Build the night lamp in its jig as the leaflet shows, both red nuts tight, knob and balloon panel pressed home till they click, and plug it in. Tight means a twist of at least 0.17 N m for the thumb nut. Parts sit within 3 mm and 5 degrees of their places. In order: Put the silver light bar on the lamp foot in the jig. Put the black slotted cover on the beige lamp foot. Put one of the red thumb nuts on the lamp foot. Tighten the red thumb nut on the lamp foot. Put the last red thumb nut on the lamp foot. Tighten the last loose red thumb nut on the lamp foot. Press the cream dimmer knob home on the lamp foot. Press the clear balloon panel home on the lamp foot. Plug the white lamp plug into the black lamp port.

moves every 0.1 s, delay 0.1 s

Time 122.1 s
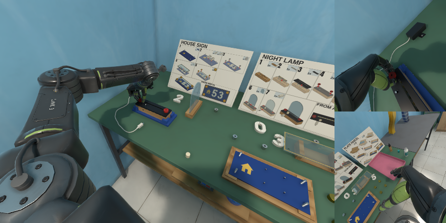C542 R624546232494565576595527485096t515488623i521606624m504606625r487607622l472604602e591542131 L466611404499600501570501428016t516471624i524439626m507439625r490460560l479460554e429553337 E539541

L500498500500551500500r500499497l500499498
L500498500500549500500
L499498500500547499500
L499498500500543499500t499486496i498508497r500499499l500499499
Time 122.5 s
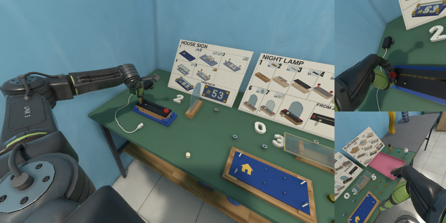C542 R624547232494565576595527485096t515488623i521606624m504606625r487607622l472604602e591542131 L467612404498600500510501400016t517470624i524439626m507439626r490459557l479459552e414553327 E539541

L499498500500539500500
L500498500500537500500
L499498500500535499500m499507496r499499499
L499498500500535499500
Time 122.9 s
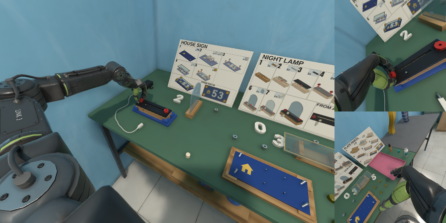C542 R624547232494565576595527484096t515488623i521606624m504606625r487607622l472604602e591542131 L467612404498600500445499417016t517470624i524438626m507439626r490459557l478458551e410553323 E539541

L499498500500535500500
L499498500500537500500e516500515
L500498500500541500500
L500498500500541499500
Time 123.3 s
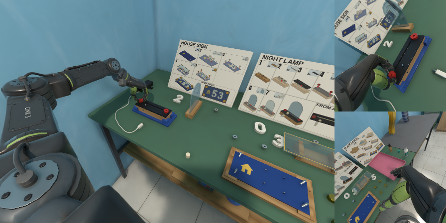C542 R624547232494565576595527484096t515488623i521606624m504606625r487607622l472604602e591542131 L466613404498600501409499459016t517469624i524437626m506438625r490458556l478458551e414554327 E539541

L500498500499537499500
L500498500499529500500t499492498i499507498m500505498r500499500
L500498500500516500500t500498500i500502500m500501500r500499500
Lt500502500i500498500m500499500r500501500
